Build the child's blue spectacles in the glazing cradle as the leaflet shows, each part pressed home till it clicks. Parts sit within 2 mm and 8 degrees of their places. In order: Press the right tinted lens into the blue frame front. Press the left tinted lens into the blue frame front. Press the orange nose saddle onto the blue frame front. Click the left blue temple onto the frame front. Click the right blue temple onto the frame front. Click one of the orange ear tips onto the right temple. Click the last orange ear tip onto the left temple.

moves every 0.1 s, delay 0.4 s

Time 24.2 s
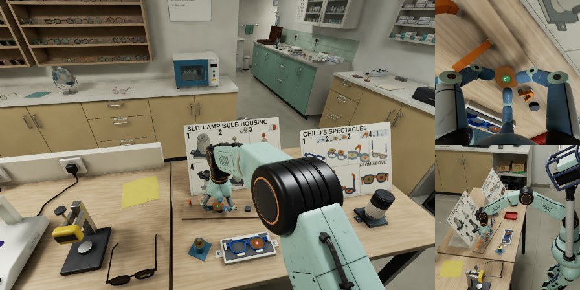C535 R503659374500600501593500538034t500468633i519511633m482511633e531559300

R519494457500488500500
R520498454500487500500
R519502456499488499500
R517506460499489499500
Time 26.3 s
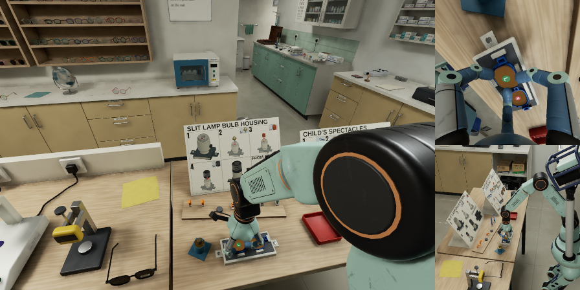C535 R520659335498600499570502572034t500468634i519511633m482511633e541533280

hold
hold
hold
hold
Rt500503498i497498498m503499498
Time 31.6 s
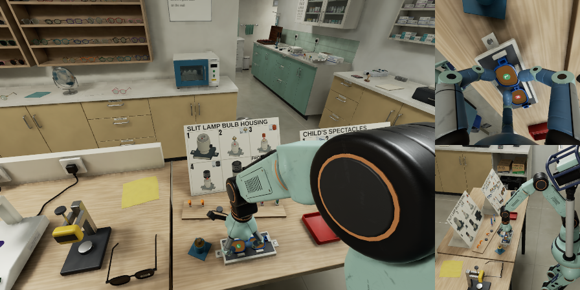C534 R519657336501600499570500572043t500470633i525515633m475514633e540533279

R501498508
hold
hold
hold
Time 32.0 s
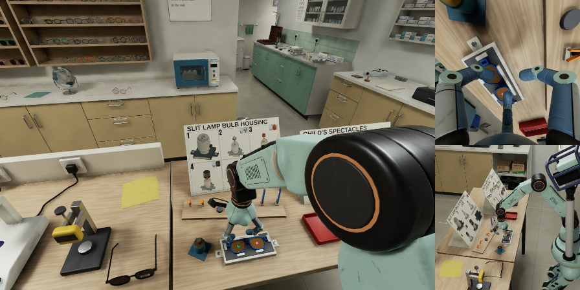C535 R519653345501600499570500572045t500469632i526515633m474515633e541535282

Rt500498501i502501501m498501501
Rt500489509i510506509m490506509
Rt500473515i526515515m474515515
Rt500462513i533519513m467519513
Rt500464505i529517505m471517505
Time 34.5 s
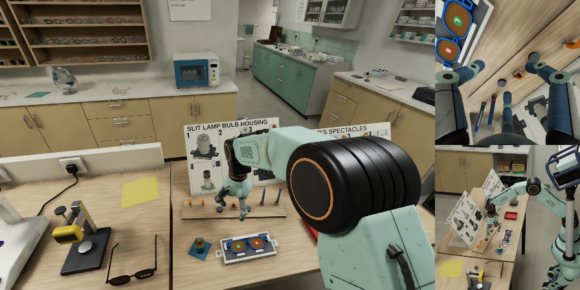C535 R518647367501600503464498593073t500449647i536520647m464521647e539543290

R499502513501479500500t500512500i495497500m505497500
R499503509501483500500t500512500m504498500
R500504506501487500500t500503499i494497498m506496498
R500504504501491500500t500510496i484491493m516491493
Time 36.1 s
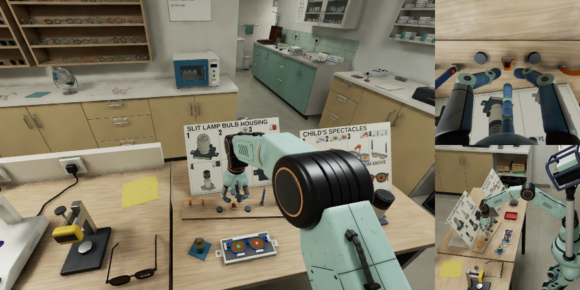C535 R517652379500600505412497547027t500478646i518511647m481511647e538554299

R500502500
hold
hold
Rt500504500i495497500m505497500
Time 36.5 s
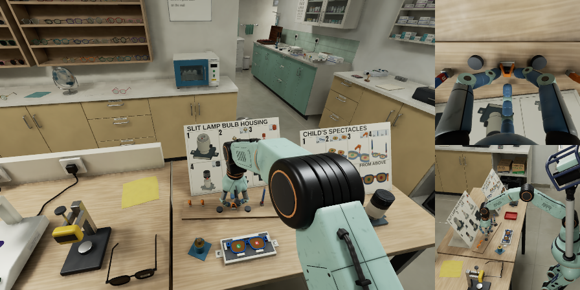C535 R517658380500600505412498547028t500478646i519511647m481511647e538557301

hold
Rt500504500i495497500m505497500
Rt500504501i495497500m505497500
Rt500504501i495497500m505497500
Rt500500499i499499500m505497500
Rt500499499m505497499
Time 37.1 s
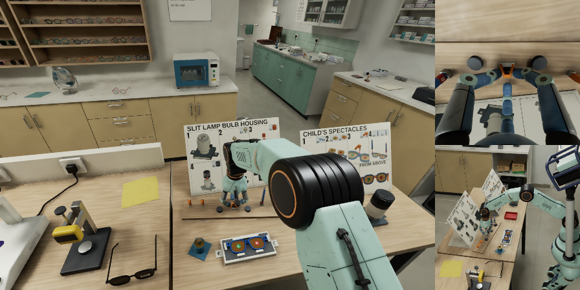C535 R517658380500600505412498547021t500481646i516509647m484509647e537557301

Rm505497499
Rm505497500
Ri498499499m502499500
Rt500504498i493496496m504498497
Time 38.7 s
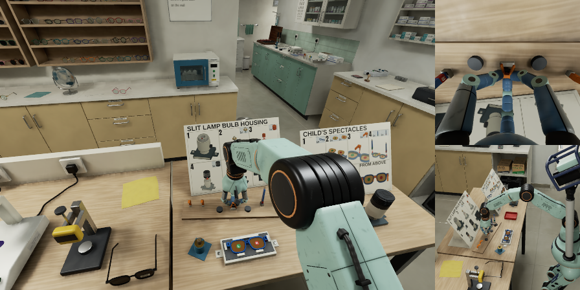C535 R517657380500600505412498547005t500484646i510507646m497502644e538557301

R509490456496493499500
R510495453496492499500
R510499454496493499500
R509503459496494499500
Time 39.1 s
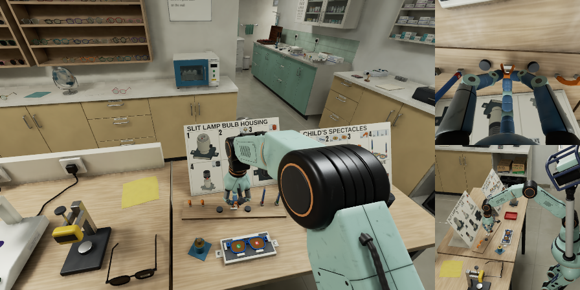C535 R519650372500600503409499542005t500484646i510507646m497502644e539548295

R507507467496494499500
R505510476496495499500i490490493m506497496
R503512485497497500500
R501512492498498500500
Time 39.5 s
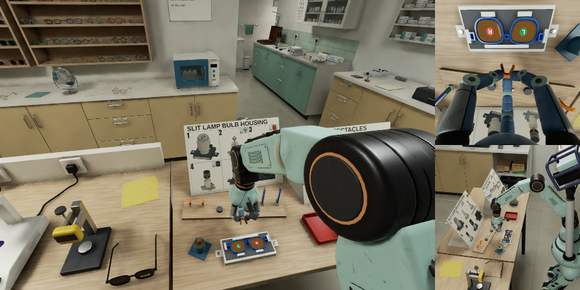C534 R523647352502600499405502532005t500484646i510507646m497502644e542536284

R501508497
R500502500
R500500500
hold
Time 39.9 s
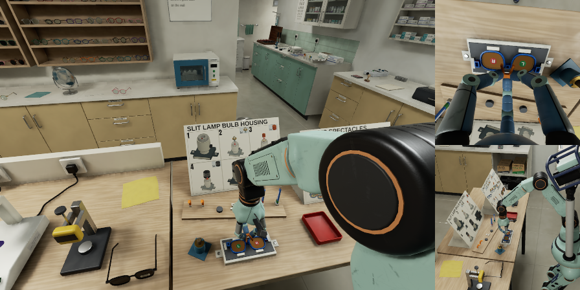C535 R525651341503600494403504525005t500484646i510507646m497502644e543533280

hold
R499501501498501499500t500510495m505497497
R499502501497502499500
R499504501498502499500
R500505500
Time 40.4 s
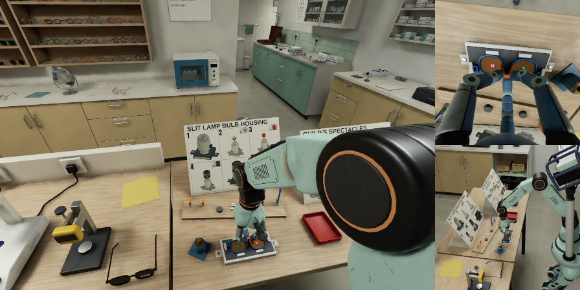C535 R526653340503600493403504524005t500484646i510507646m497502644e543534281

R500506500
R500506500
R500505500
R500503500
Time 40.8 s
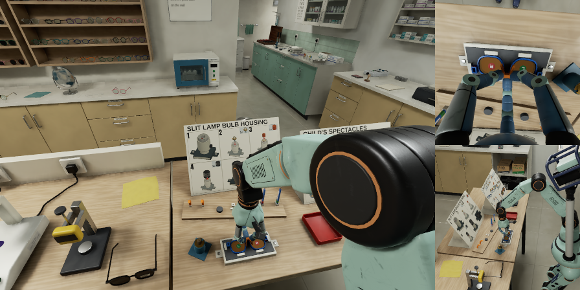C535 R525654340504599490404507526005t500484646i510507646m497502645e542535283

R500500500i491489493
hold
hold
hold
R500500500
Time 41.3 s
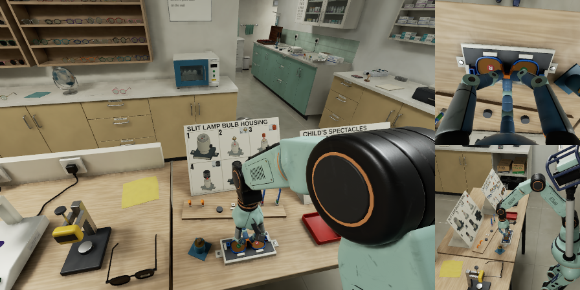C534 R525656340504599490404506526005t500484646i510507646m497502644e542536284

hold
Rt500505498i495494497m502499499
Rt500501500i499500500m501500500
Rt500498500i502501500m498501500
Rt500497500i503501500m497502500
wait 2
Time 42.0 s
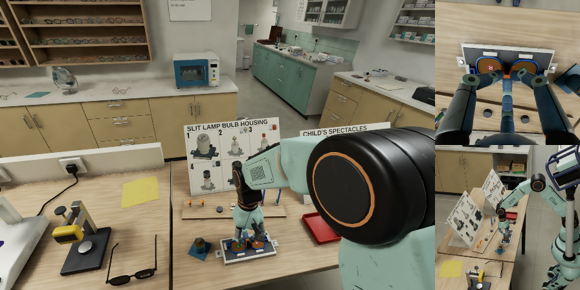C535 R525656340504599490404506526006t500484646i511507646m496502645e542536284

Rt500501500i501501500m496502501
Rt500502500i501501500m492504501
R500498500i501501500m493504501
R500495500i501500500m494504501
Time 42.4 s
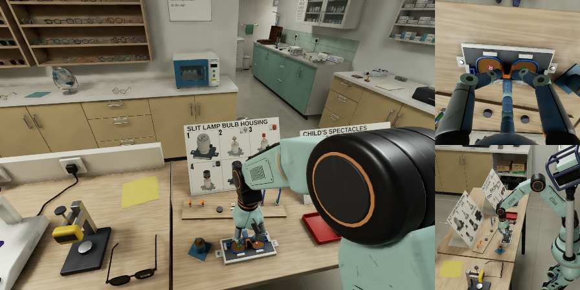C535 R525656340504599490404506526012t500481646i513508647m494503645e542536284

R500492500i501500500m497502501
R500491500
R500493500
R500496500
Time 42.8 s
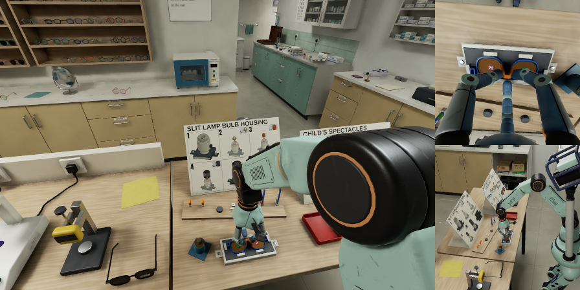C535 R525656340504599490404507526016t500482646i514509647m488507645e542536284

hold
hold
hold
R500500499501502501500t500504500i496498500m504498500
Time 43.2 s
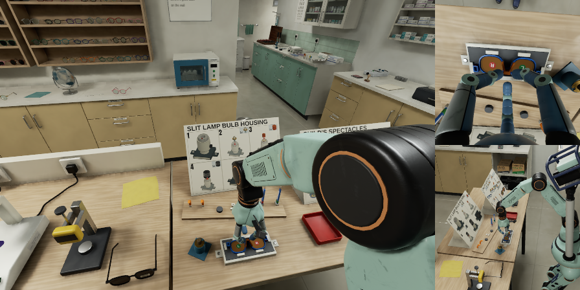C535 R525652340504599490404506526019t500482646i515509647m485508646e542535282

R501499498503506503500
R502499498504507503500t500504500i496497500m504498500
R502500498t500504500i495497500m504498500
Rt500504500m504498500
Rt500504500i495497500m504497500
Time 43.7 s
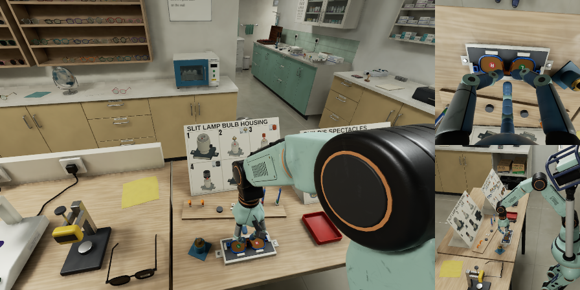C535 R525652340503600492404505528015t500485646i514508647m487508647e543534281

R500501500t500504500i495497500m504497500
R500503500t500504500i495497500m504497500
R500505500t500505500m504498500
R500507500t500504498i493496497m506497497
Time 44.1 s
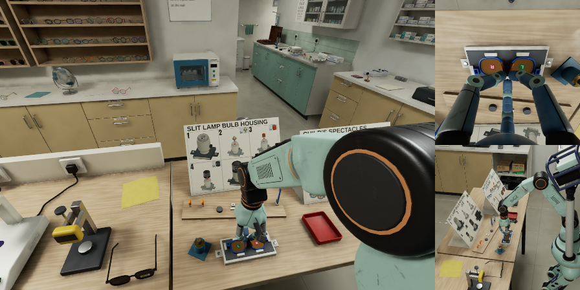C535 R526652339500600494406502533004t500490646i509505647m491505647e544532279

R500509500t500507496i490495494m510495494
R500510501t500517490i478487484m522487484
R501510501t500526483i468482472m532482472
R500500501t500528481i466481469m534481469
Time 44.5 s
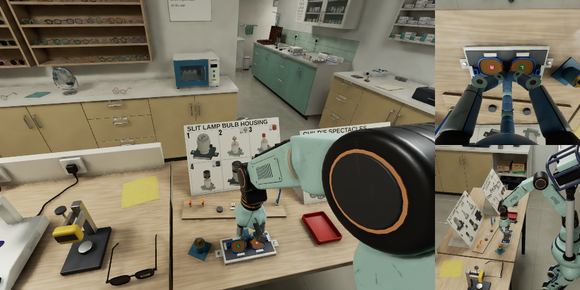C534 R526652339500600494406502533000t500492648i506503648m493504648e544533280

R501500501m533481469
hold
hold
hold
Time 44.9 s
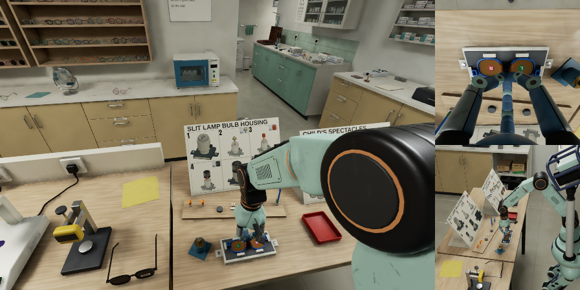C534 R525653339500600494406502533000t500494646i505503647m495503647e544533281

hold
R501494500t500525482i468481470m532482470
R501486501501498500500t500514489i479487481m521488481
R503481503502495500500t500496497i500499495m500499495
R506481506503492500500t500484500i514508500m486507500
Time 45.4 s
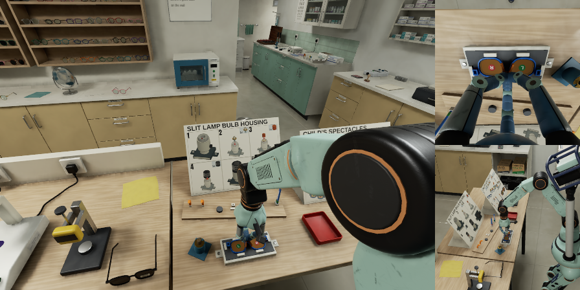C535 R526653339500600494406502533000t500494646i505503647m495503647e544533280

R511480511505489500500t500485501i515509501m485508501
R515479514507487500500t500489502m488507502
R519479518509487500500i505503501
R521482520510486500500m499501501
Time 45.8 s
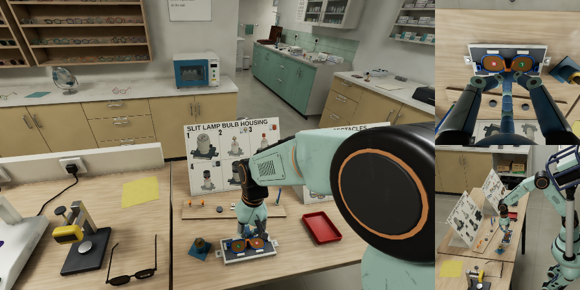C535 R526648340500600496405502530000t500492645i506503645m494503645e545531277

R522484522510485499500
R523485523510486498500
R525486525506485497500t500501500
R527488527501484496500i499500500m501500499
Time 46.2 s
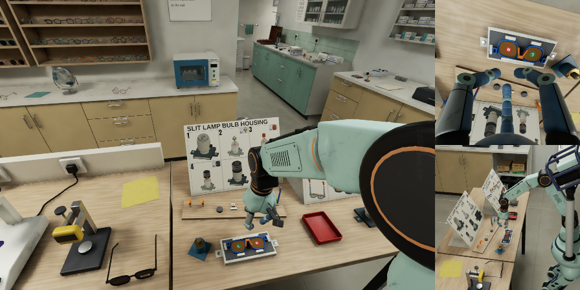C535 R533638346500600506401499512028t500478646i519511646m480510646e548527272

R527492529497484496500
R527495529495484496500m501500500
R526500529495485497500
R524505526496486498500
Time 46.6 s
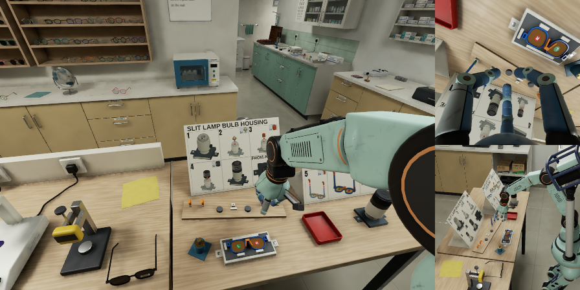C534 R543632357499598519401501489028t500478646i519511646m480510647e552526271

R519509521498488499500
R512512515500491499500
R507513508501493499500
R503511504501494500500
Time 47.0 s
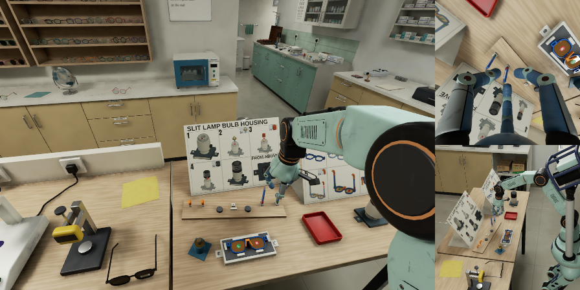C535 R555629370500599512407504465027t500478646i519511646m481510647e555534282

R501507501
R500502501
hold
hold
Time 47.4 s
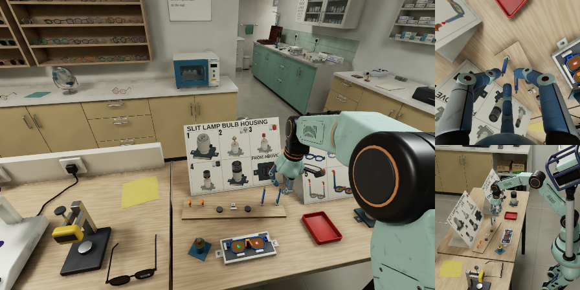C535 R561634377500599510413505451027t500478646i519511646m481510647e558540289

R499507500m501500500
R499515501500500499500t500504499i495497498m506497498
R498521502t500502500i498499500m502499500
R498524503t500505498i494496497m507496497
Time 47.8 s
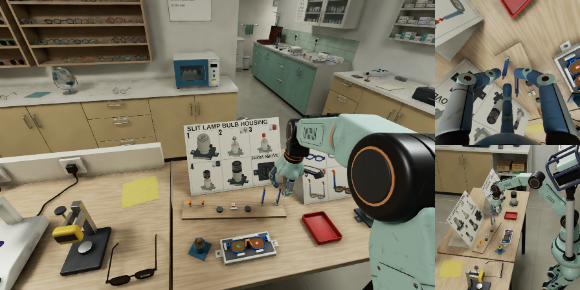C535 R561636377499599510415505448027t500478646i519511646m481510647e558541290

R499523502t500499501i501501501m499501501
R500519502501500500500t500499501m498501501
R500514502
R500511501i501500501
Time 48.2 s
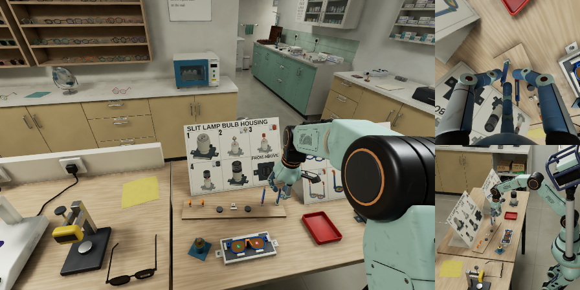C535 R560643378500599510415505448021t500481646i516509646m485509646e558543292

R500506500
R500502500
hold
hold
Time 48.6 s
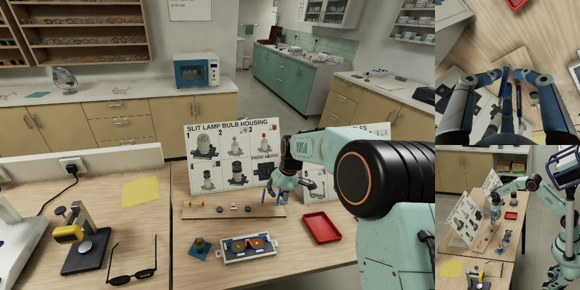C535 R560650379500599511415506448022t500480646i517510646m484509647e558547295

Rt500505500i495497500m504498500
hold
Rt500505500i495497500m505497500
Rt500505500i495497500m505497500
Rt500505500i495497500m505497500
Rt500505500i495497500m505497500
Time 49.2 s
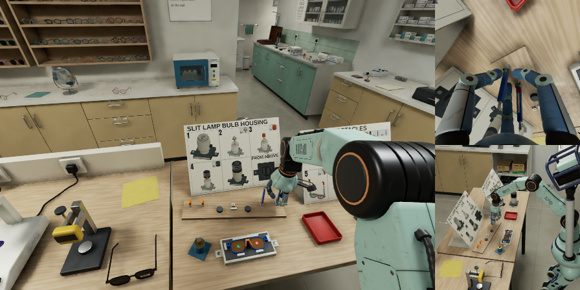C535 R560652379500599511415506448020t500482647i516509647m484509647e558547296

Rt500501500i494497500m501499500
Rt500504498i495497497m506496497
Rt500512493i486492490m516490489
Rt500516491i482490486m521488485
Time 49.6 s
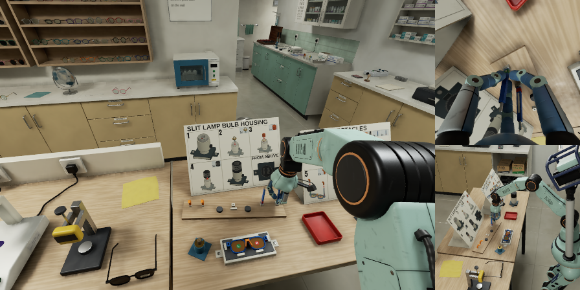C535 R560652379500599511415506448007t500488647i510505647m490506647e558547296

Rm519489486
Ri485491489
Rm518488487
hold
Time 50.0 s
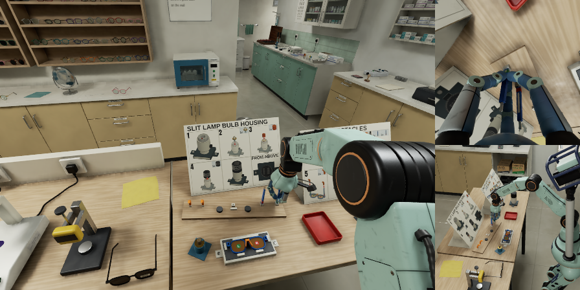C535 R560652379500599511415506448001t500490646i506503646m492505647e558547296

hold
R500492500
R499485500
R497479498501499500500
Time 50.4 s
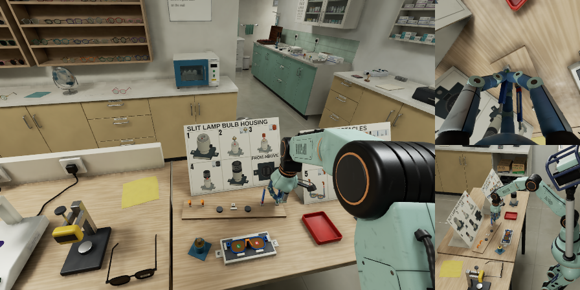C535 R560652379500599511415506448000t500491646i505503646m493505646e558547296

R494476494502498500500
R487474487506498500500
R478474480509498500500
R470477473512498501500i485492490m517487487
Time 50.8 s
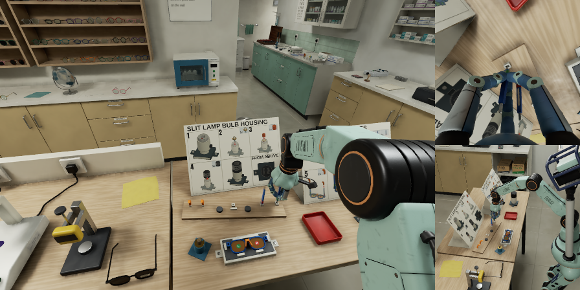C535 R560647378500599511415506448000t500491646i505503646m493505646e558546295

R465483468514498502500
R463489467512497502500
R462494466509497502500
R462499467501497502500
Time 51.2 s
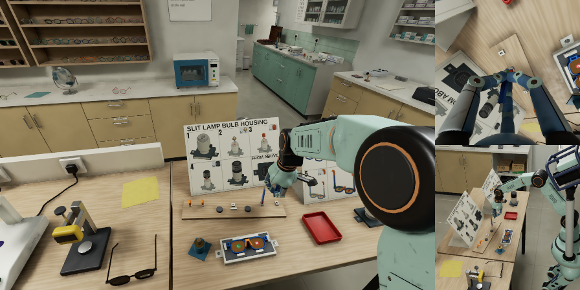C535 R552636372499597522416512446000t500491646i505503646m493505646e555535284

R462502468493497502500m517487487
R462506469488497501500t500517490i483491487m520485484
R462509470485497500500t500519488i481489485m522484482
R466512473486497499500t500520487i479488483m524483480
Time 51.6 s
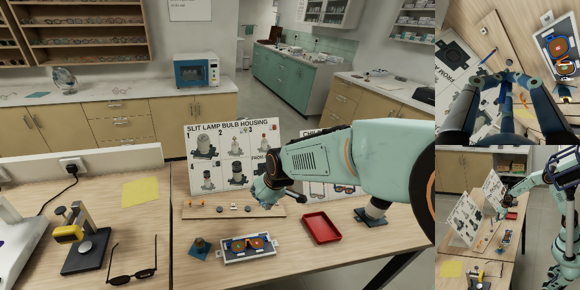C535 R536632358495593538418518446000t500491646i505503646m492505646e551523266

R470515476488497498500
R477518481490498498500t500518490i482490487m521484483
R484518488494498499500t500516491i485491489m519485485
R491516493t499514492i487492491m517486487
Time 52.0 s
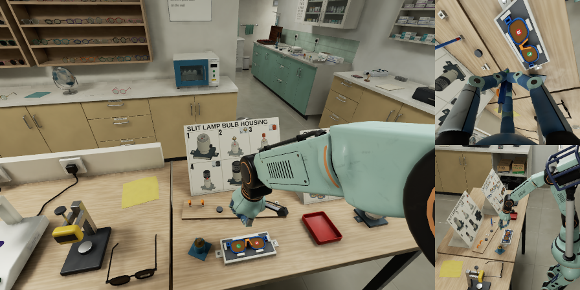C535 R520635343494598521421508440000t500491646i505502645m492504646e547522263

R496513496498499501500
R498508498
hold
hold
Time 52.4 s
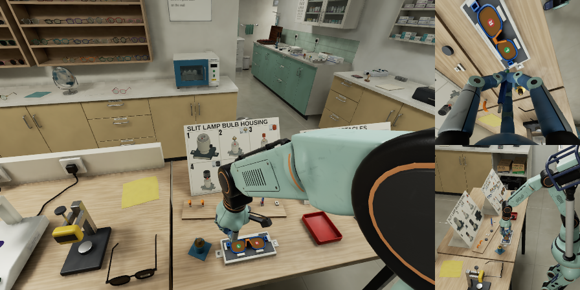C535 R511642335497599510423504437000t500491646i505502645m492504646e542525268

hold
R501500500501500500500
R502501498502500499500
R502503497502500499500
R501505499
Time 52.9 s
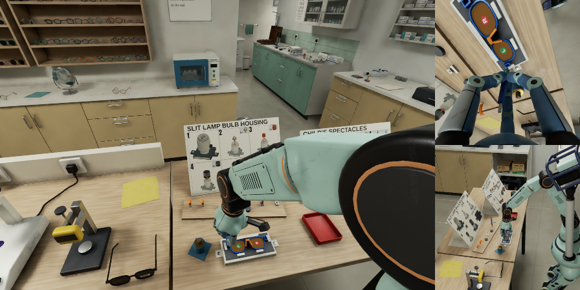C535 R510645335496600508423502436000t500491646i505502645m492504646e541526270

R500505500t499515491i487493491m517485486
R500506500
R500506500
hold
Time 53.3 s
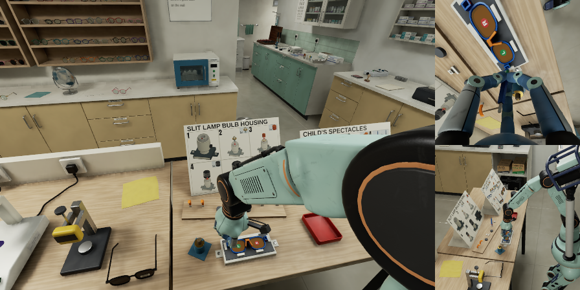C535 R511646334496599511423504436000t500491646i505502645m492504646e541526269

hold
hold
R500504500t499515491i488493492
R500508500
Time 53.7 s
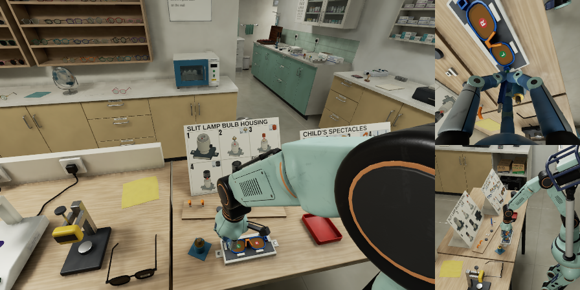C535 R511648334496599511423504436000t500491646i505503645m492504646e540527270

R500508500
R500510500t499517490i486492490m519483484
Rt499519488i483490488m522482481
Ri478487481m525486480
Rm525486481
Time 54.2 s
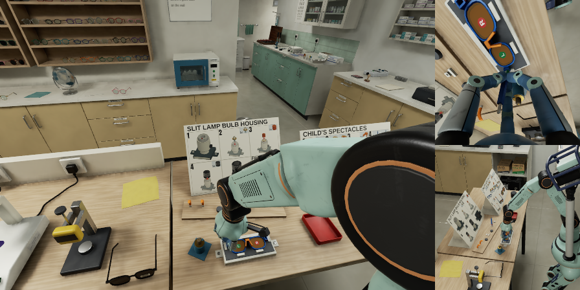C534 R511649334496599511423504436000t500491646i505503645m492504646e540527271

Ri478487482
Rt500514492i483490488m519488487
R500504500t500505498i494496497m507496497
R501501500t500499500i501500500m499500500
Rt500497500i502501500m498501500
R500501500t500495499i504502499m496502499
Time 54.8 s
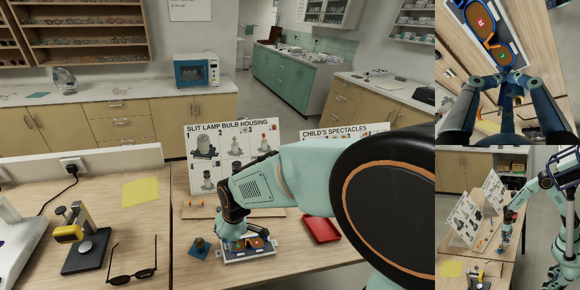C534 R510650335496599511423504436000t500492645i504503644m493505645e540527272

R500494500t500488501i513507501m490505500
R500485499i513507501m490505500
R501478497t500494501i509505502m494503501
R501473497t500499500
